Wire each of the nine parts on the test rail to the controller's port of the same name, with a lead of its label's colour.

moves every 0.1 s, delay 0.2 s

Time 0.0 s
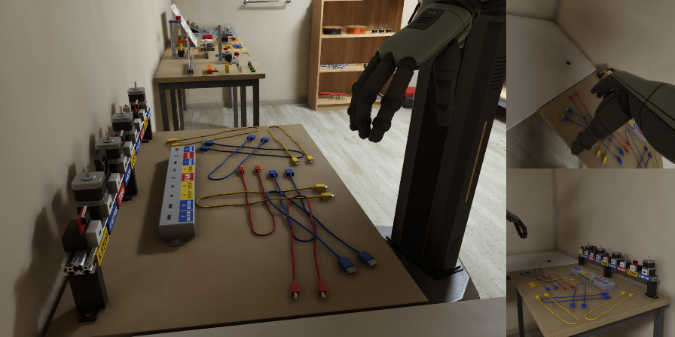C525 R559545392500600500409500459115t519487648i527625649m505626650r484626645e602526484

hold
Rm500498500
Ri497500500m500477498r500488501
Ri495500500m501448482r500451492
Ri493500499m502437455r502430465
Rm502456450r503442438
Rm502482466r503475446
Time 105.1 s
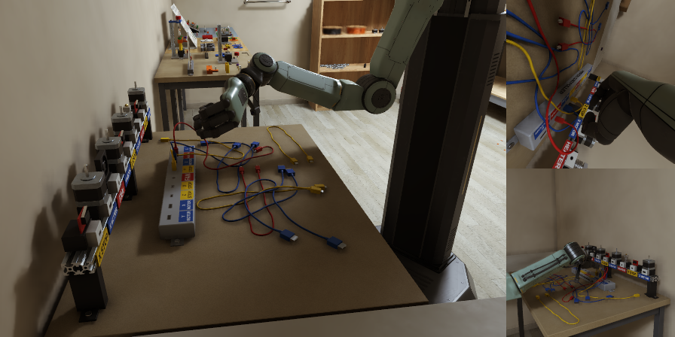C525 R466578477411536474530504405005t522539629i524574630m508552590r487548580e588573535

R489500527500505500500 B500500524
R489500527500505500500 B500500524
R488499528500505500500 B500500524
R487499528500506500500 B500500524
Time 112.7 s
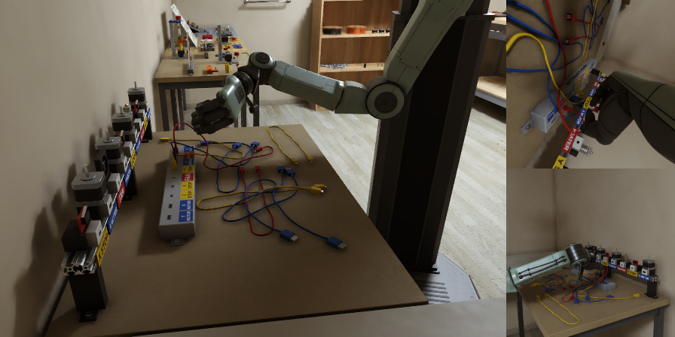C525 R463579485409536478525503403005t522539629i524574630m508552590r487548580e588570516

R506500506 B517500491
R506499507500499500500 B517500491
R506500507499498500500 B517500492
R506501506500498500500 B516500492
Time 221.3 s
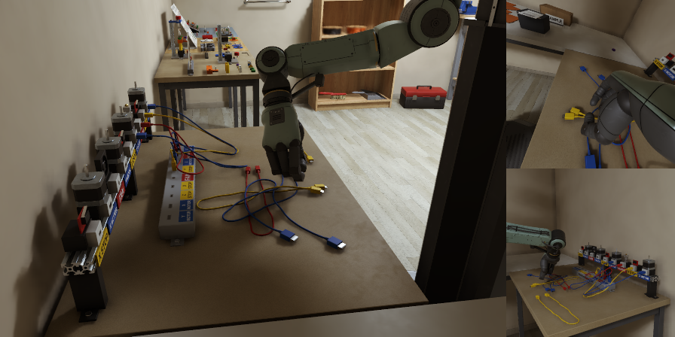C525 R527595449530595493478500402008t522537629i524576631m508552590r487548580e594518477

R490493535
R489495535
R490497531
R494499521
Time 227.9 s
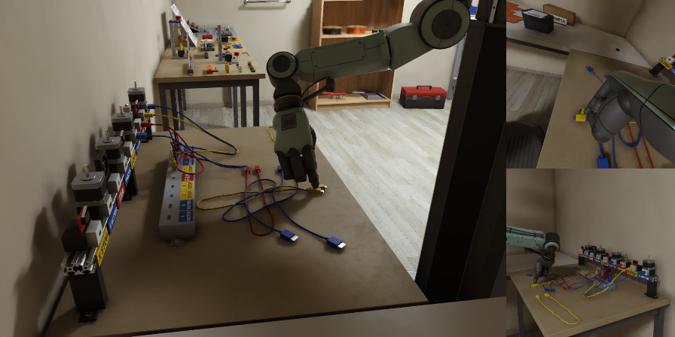C525 R534598448530595493478500402000t527553596i523557649m507552590r487549580e600519476

R501501489
R501501486
R501501485i500499500
R501500485i501497499
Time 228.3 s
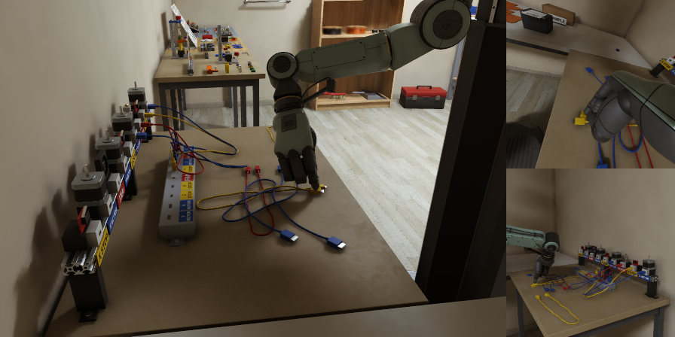C525 R533598445530595493478500402000t527553596i523558649m507552590r487549580e600519476

R501500486i500498499
R501500487
R501500489i500499500
R501500492i500498499
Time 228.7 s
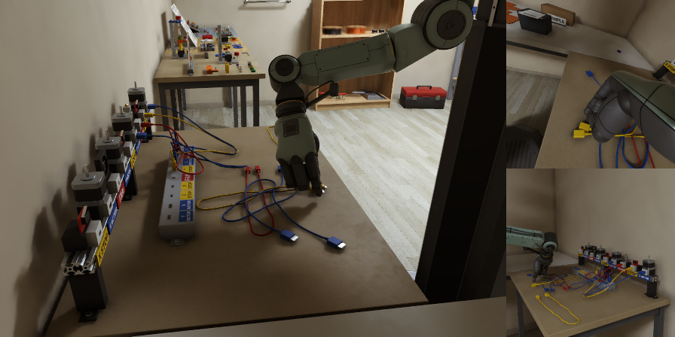C525 R534599438530595493478500402000t527553596i523557648m507552590r487549580e600519475

R500500495i500499500
R500499498i500501501
R500498499
R500495500
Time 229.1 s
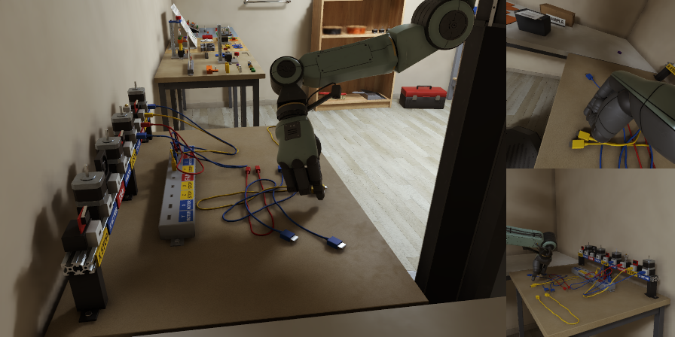C525 R534599435530595493478500402000t527553596i523556648m507552590r487549580e600519475

R499491501
R497486501
R494482502
R491482502
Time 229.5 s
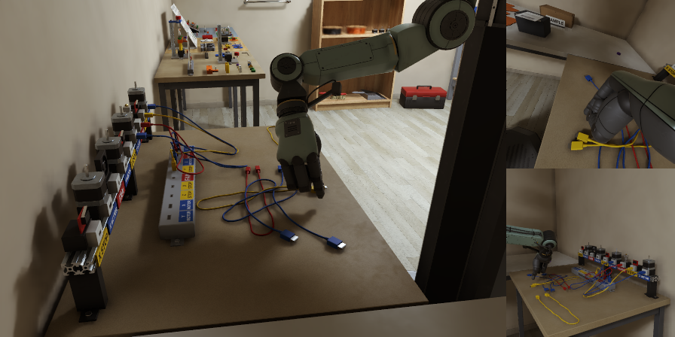C525 R534596434530595493478500402000t527553596i523557649m507552590r487549580e601519475

R490485502
R493491501
hold
hold
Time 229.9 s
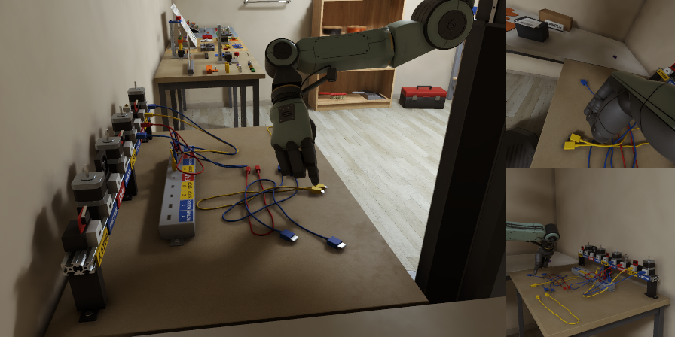C525 R531589435530595493478500402000t527553596i523557649m507552590r487549580e600519475

hold
R504504511
R506509522
R506513528
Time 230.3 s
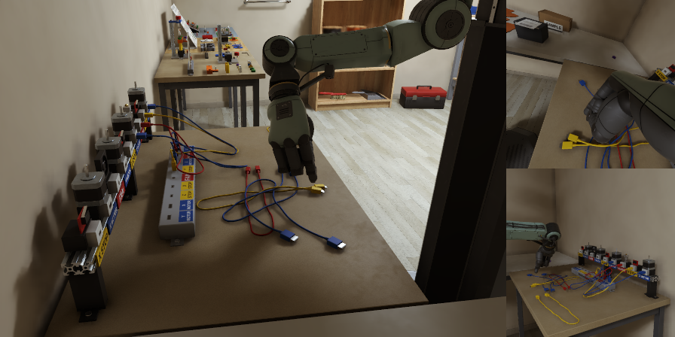C525 R530588435530595493478500402000t527553596i523557649m507552590r487549580e599519475

R504514528
R501514521
R500513513
R500510506
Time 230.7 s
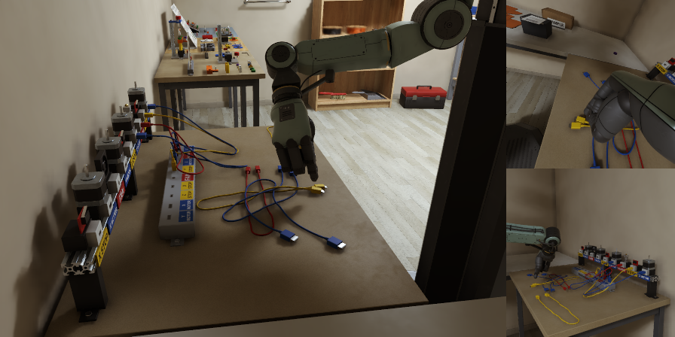C525 R532593446530595492478499402000t527553596i523557649m507552590r487549580e600519476

R500507502
R500504500
R500503499
R501502497
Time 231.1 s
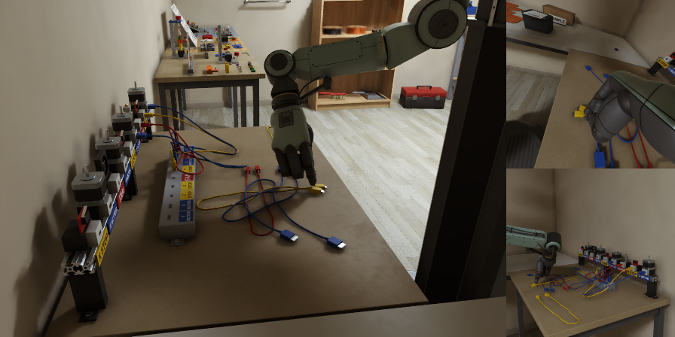C525 R532598450530595493478499402000t527553596i523557649m507552590r487549580e598519477

R501502496
R501502494
R501502492
R501502490
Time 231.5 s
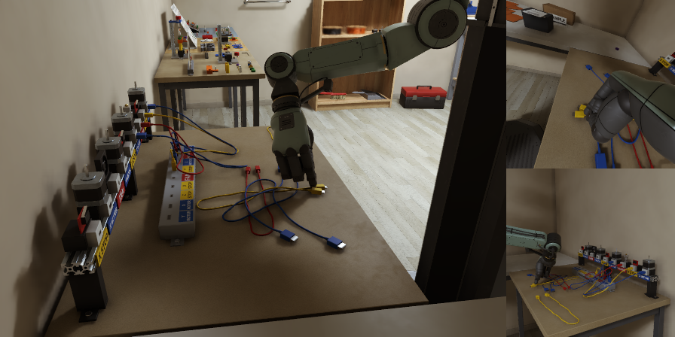C525 R532599449530595493478500402000t527553596i523557649m507552590r487549580e598519477

R501502487i499501500
R500501485
R499500484
R498499484
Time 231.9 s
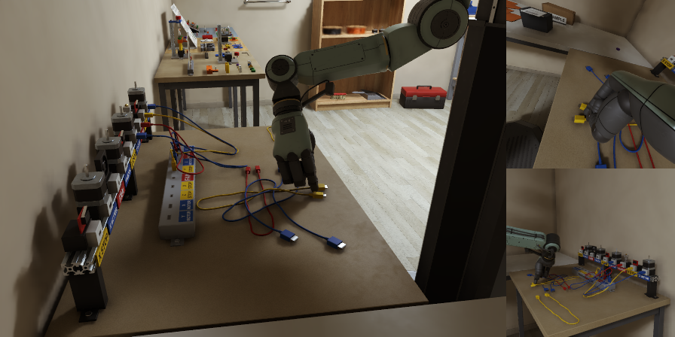C525 R533600445530595493478500402000t527553596i523557649m507552590r487549580e599519476

R497500484
R497500486
R497500488
R497500492
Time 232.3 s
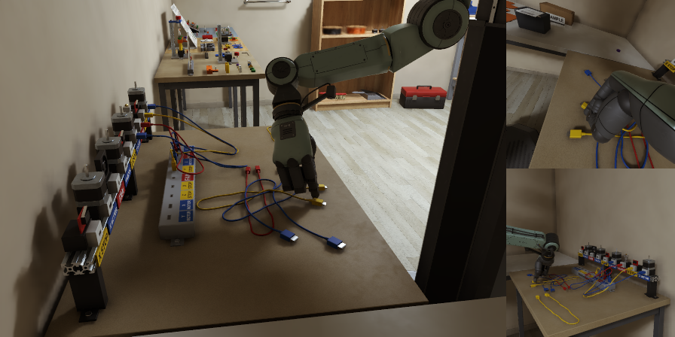C525 R532600437530595493478500402000t527553597i523557649m507552590r487549580e598519475

R498499495
R499498499
R500495503
R499490506
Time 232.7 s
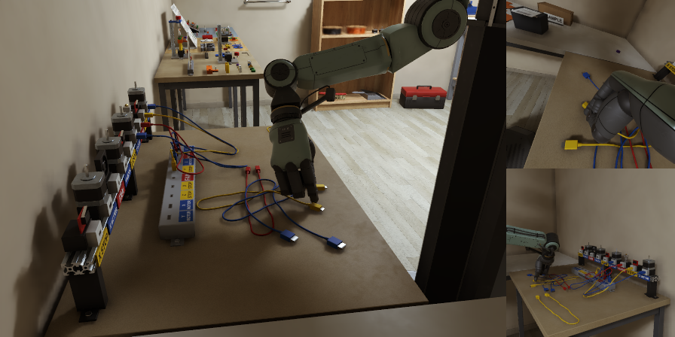C525 R531600433530595493478500402000t527553597i523557649m507552590r487549580e597519474

R498486508
R499490506
hold
hold
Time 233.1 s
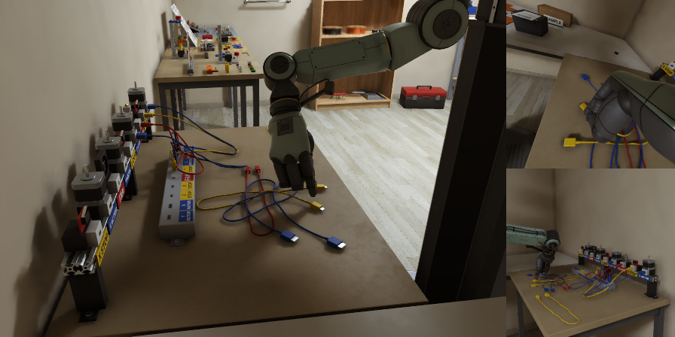C525 R530596436530595493478500402000t527553597i523557649m507552590r487549580e598519475

hold
R493492517
R486485534
R480489545
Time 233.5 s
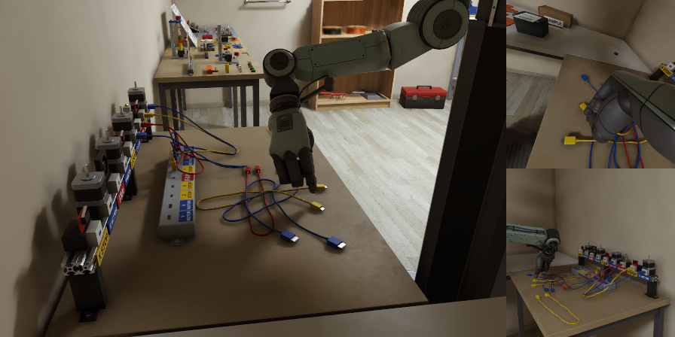C525 R530595437530595493478500402000t527553597i523557649m507552590r487549580e598519475

R478497550
R479505547
R482511540
R488513528
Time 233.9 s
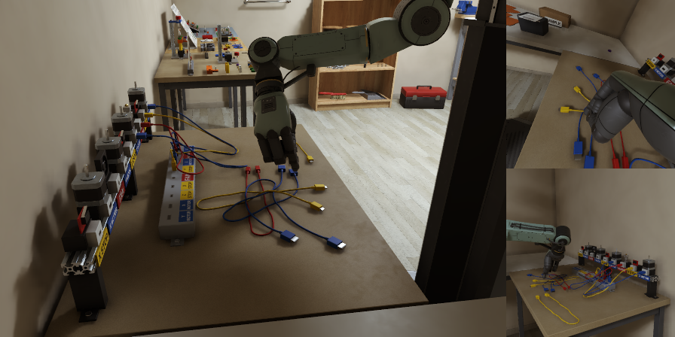C525 R522591457530595492478499403000t527553597i523557649m507552590r487549580e590517478

R494513517
R498511508
R500508503
R500505501
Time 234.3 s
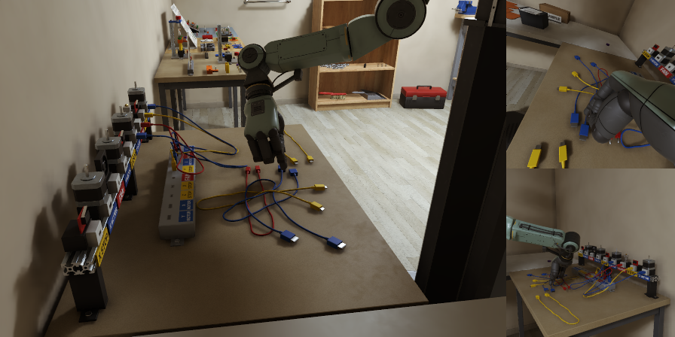C525 R517597467530595492478499402000t527553597i523557649m507552590r487549580e581515483

R501503500
R502502500
R504501500
R505501501
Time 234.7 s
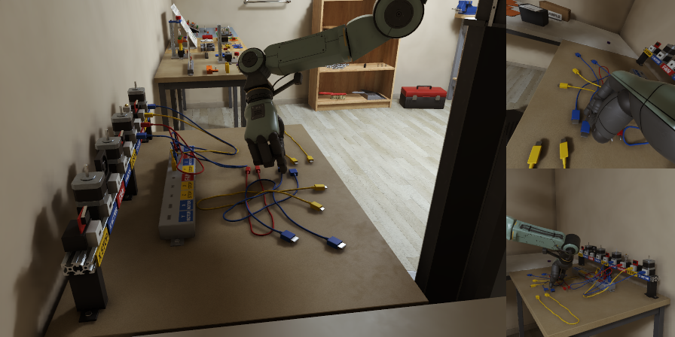C525 R518599468530595493478500402000t527553597i523557649m507552590r487549580e579514483

R507502501
R510501500
R512500500
R513500500
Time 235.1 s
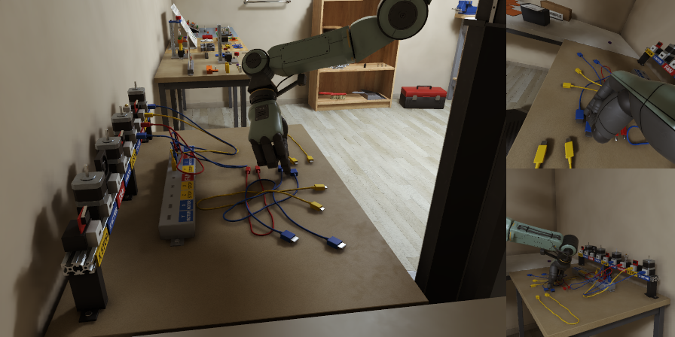C525 R520600468530595493478500402000t527553597i523557649m507552590r487549580e582515483

R514501499
R514500499
R514500498
R513500497
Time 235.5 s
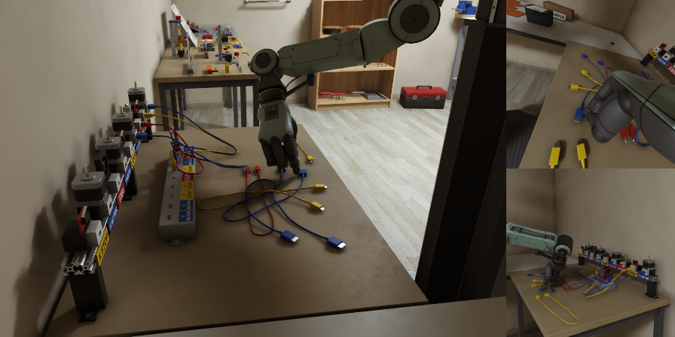C525 R526600468530595493478500402000t527553597i523557649m507552590r487549580e588517482

R511500497
R508500498
R505500499
R500498500
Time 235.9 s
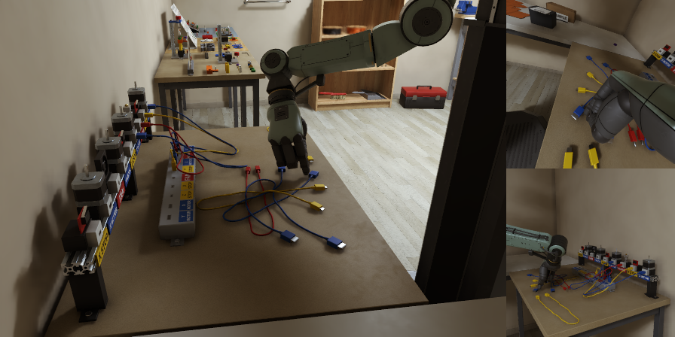C525 R531600467530595493478500402000t527553597i523557649m507552590r487549580e594518480

R498496500
R496490499
R496484498
R496481495
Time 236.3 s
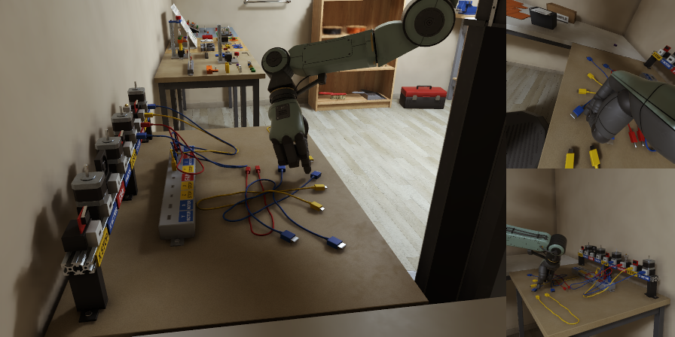C525 R531598467530595493478500402000t527553597i523557649m507552590r487549580e595518480

R497481492
R498485492
R498490495
R499495497
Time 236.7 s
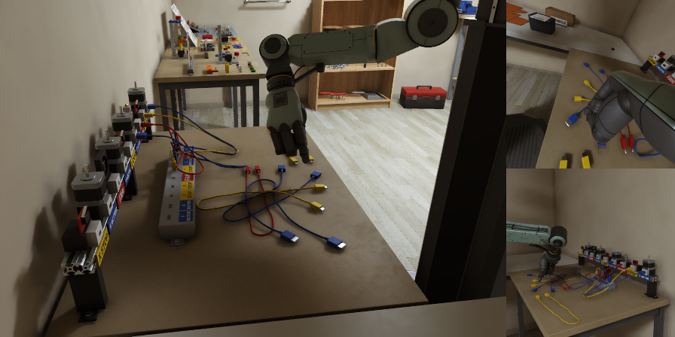C525 R530590464530595493478500402000t527553597i523557649m507552590r487549580e596518479

hold
hold
hold
Rt500501503i499505502
Rt499498521i497520505
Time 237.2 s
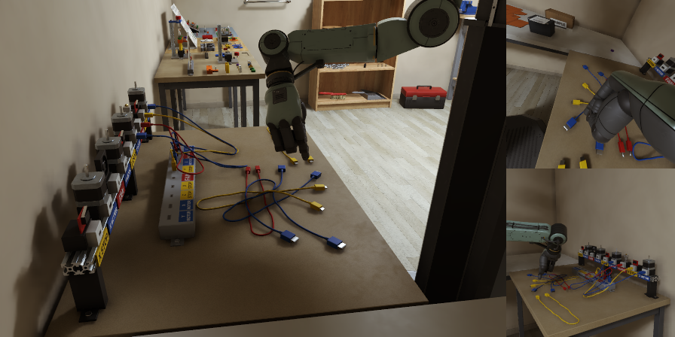C525 R529588463530595493478500402000t527553597i523557649m507552590r487549580e596518479

Rt496478545i496544505
Rt494451547i497554500
Rt494440527i499547495
Rt497462508
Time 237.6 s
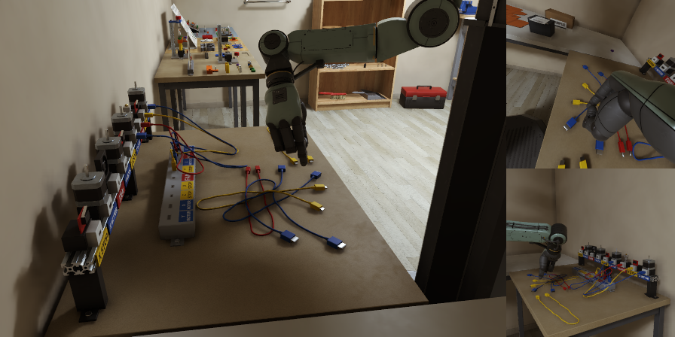C525 R529588463530595493478500402009t524542632i520588654m507552590r487549580e596518479

Rt499481498i500515496
Rt500493498
hold
Rt500497499
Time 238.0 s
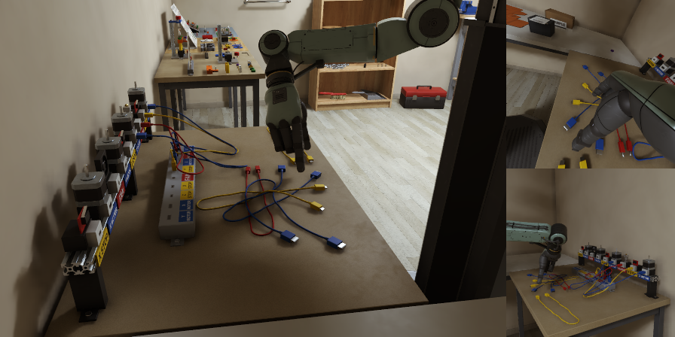C525 R529588463530595493478500402077t520491649i519622649m507552590r487549580e596518479

Rt500501500i500499500
R500501496500502500500t500508501i500496501
R499502490500506499500t500511501i500493501
R498504480500511499500t500512500i500491501
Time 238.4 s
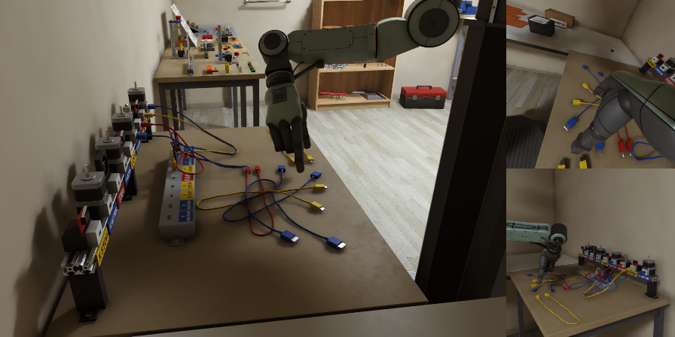C525 R529588463530595493478500403080t520489648i519624649m507552590r487549580e596518479

R496507471499517499500t500511500i500491501
R496512463499521499500t500511500i500491500
R495516458499524499500t500509499i500490500
R497517461499522499500t500510492i500489498
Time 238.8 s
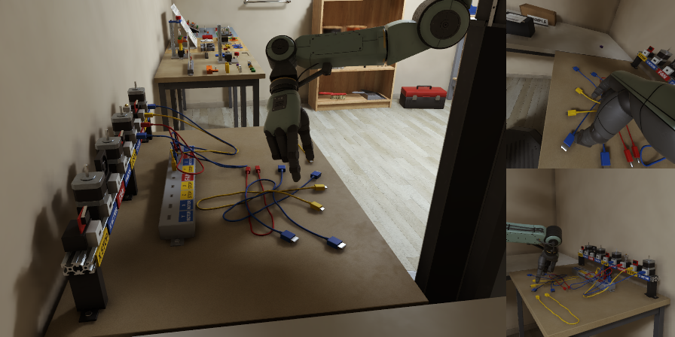C525 R528591453530594486459500409059t520504648i520613650m507552590r487549580e601519477

R498514469498518499500t501511485i500490493
R498510480498513500500t502509483i501490487
R499506490499507500500t502505488i502491484
R499502496500503501500t501506494i502491488
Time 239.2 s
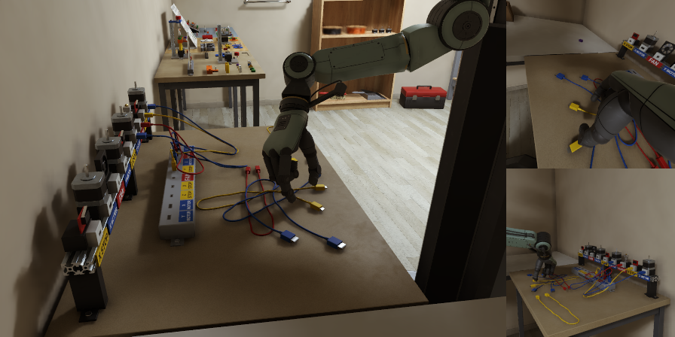C525 R527597437527593477434501425037t521519637i520597645m507552590r487549580e609520475

Rt500508498i502491494
R500500499t500510500i501491499
Ri501490500
Ri500495500
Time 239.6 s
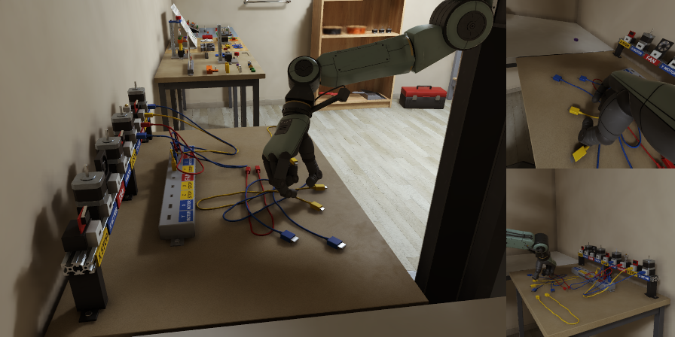C525 R526598435526594476431500428022t522527629i522585630m507552590r487549580e611520475

Rt500504500i501495500
Rt500498499i500496499m500500499
Rt501508495i502486494m500500497r500500497
Rt500499500i500499500m500501500r500499500
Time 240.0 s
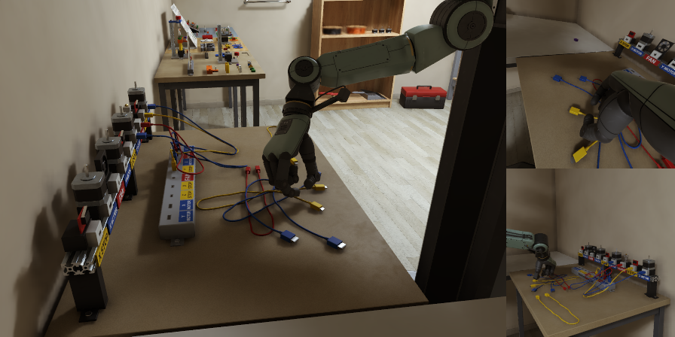C525 R526598435526594476431500428011t522534629i523577631m508552590r487549580e611520475

Rt500502501m500500501r500500501
Rm500500502
hold
Re502506500
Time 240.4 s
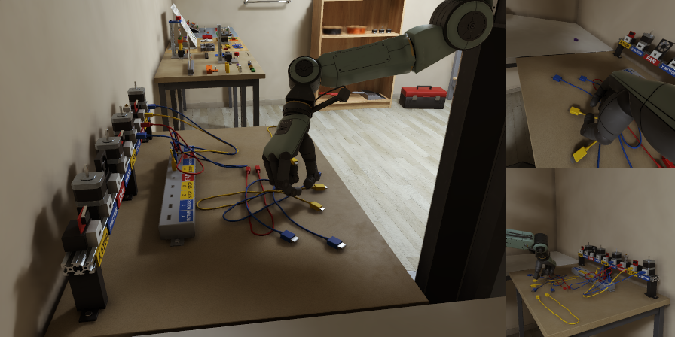C525 R526598435526594476431500428008t522536628i524574630m508552589r487548579e611520475

R500499500e503511500
Re504513500
Re504514500
Re503516500
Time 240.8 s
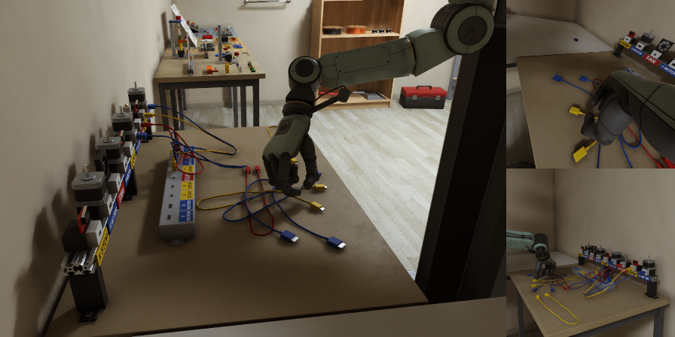C525 R526598435525594476431500428008t522537629i524575631m508552590r487549580e612522475

Re503518500
Re503519500
Re503520500
Re502520500
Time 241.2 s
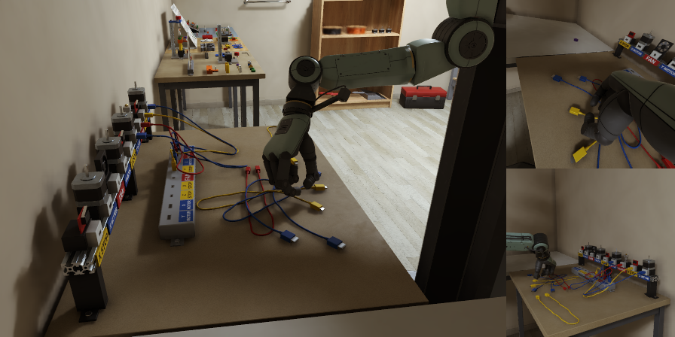C525 R526598435525594476431500428008t522537629i524575631m508552590r487549580e613529475

Re502520500
Re501520500
Re500520500
Re500520500
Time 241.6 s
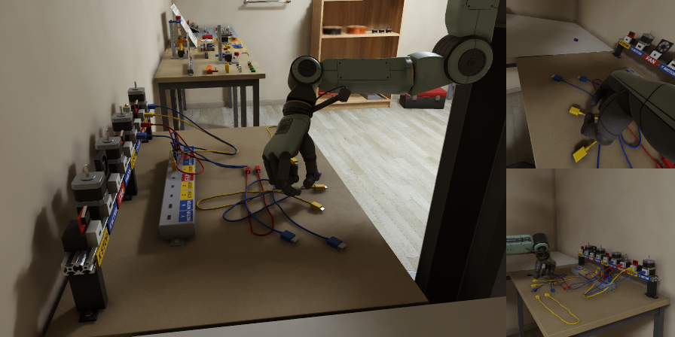C525 R526598435525594476431500428008t522537629i524575631m508552590r487549580e615538475

Re499520500
Re499518500
R500501500e499515500
Re498512500
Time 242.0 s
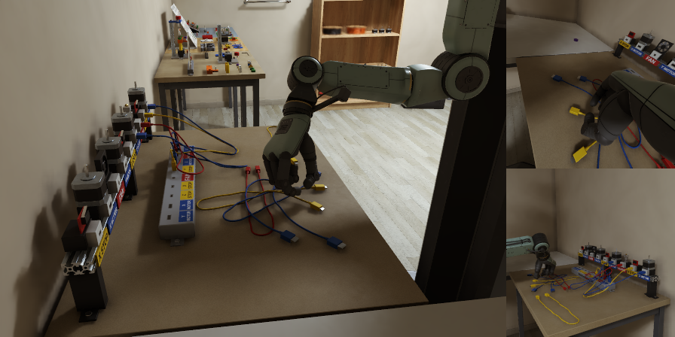C525 R526598435525594476431500428008t522537629i524575631m508552590r487549580e615547475

Re498510500
hold
hold
hold
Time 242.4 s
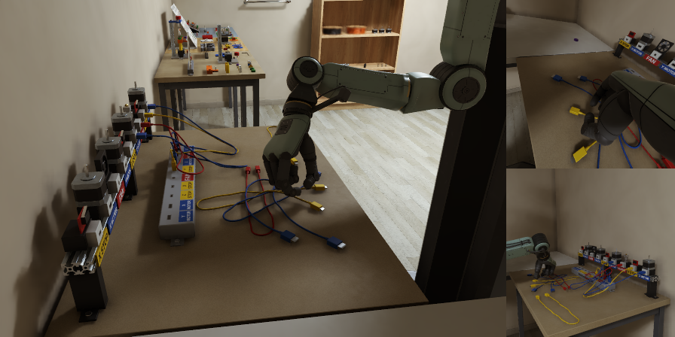C525 R526598435525594476431500428008t522537629i524575631m508552590r487549580e615552475

hold
hold
R504503497
R509505494501500502500
R511506492502500503500
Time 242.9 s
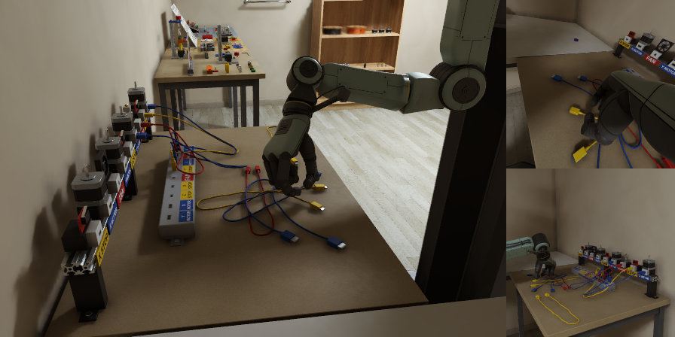C525 R526598435525594476431500428008t522537629i524575631m508552590r487549580e615552475

R510507492502500502500
R507510494
R504513496t500502500i500498500
R502511498t500505500i501495500
